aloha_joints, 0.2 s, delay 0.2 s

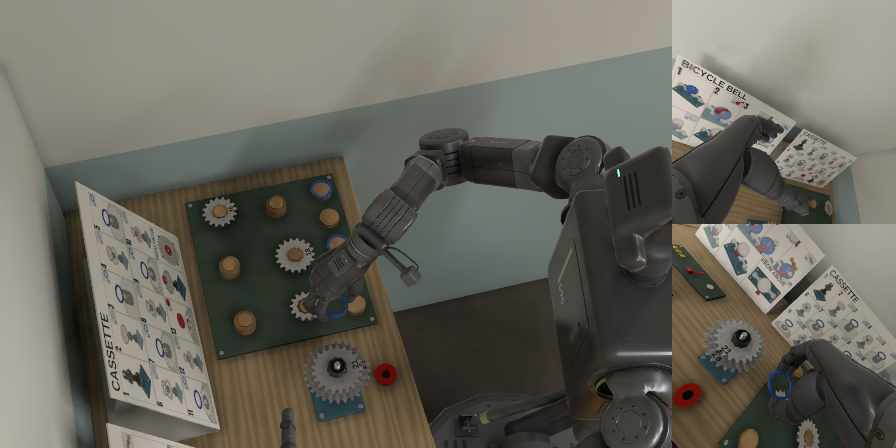R joints 45 34 -43 122 42 -91 29, 433 -121 155, 1 -1 -100, 88 48 0, 41, tips 15 18 124, 24 74 126, 6 74 125, -10 41 63, -21 39 57. L joints 54 36 -5 103 60 -90 95, 554 217 415, 34 -88 -34, -80 -46 39, 96, tips 15 12 123, 21 -106 124, 4 -106 125, -13 -107 122, -28 -104 102. Torso joints 368. Base. Camera 468 662 1703, -2 -52 -85, -100 2 1
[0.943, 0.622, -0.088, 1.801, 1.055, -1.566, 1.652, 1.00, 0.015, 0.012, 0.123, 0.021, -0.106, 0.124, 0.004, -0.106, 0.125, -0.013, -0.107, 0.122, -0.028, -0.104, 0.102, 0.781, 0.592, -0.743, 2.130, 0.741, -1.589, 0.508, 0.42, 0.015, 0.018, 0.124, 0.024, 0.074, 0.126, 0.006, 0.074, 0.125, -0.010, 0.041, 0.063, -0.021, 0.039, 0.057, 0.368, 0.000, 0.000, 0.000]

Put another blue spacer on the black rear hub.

[0.944, 0.621, -0.089, 1.803, 1.054, -1.567, 1.654, 1.00, 0.015, 0.012, 0.123, 0.021, -0.106, 0.124, 0.004, -0.106, 0.125, -0.013, -0.107, 0.122, -0.028, -0.104, 0.102, 0.855, 0.372, -0.871, 2.033, 0.655, -1.625, 0.545, 0.27, 0.015, 0.022, 0.125, 0.024, 0.073, 0.125, 0.006, 0.072, 0.125, -0.010, 0.041, 0.063, -0.021, 0.040, 0.057, 0.368, 0.000, 0.000, 0.000]
